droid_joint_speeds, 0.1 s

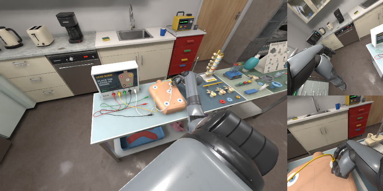R joints 9 30 43 74 47 -61 21, 525 -644 83, 50 48 -72, 61 -78 -10, 0, tips 16 33 108, 25 55 109, 6 45 63, -14 43 56. L joints 88 90 -39 108 95 -97 42, 522 294 598, 0 0 -100, -100 0 0, 96, tips 17 13 122, 29 -106 123, 6 -107 125, -18 -107 121. Torso joints 708. Base. Head -36 47. Camera 115 -47 662, 55 -40 -74, -59 -81 0

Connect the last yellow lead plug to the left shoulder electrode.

[-0.01, 0.02, 0.01, 0.02, 0.01, -0.03, 0.01, 0.99, -0.005, -0.040, 0.015, 0.005, 0.030, 0.015, 0.000, 0.000, 0.000, 0.000, 0.000, 0.000, 0.00, -0.02, -0.01, -0.01, -0.01, 0.00, 0.00, 0.00, 0.000, 0.000, 0.000, 0.000, 0.000, 0.000, 0.000, 0.000, 0.000, 0.000, 0.000, 0.000, 0.001, 0.000, 0.000, 0.00, 0.00, 0.00]
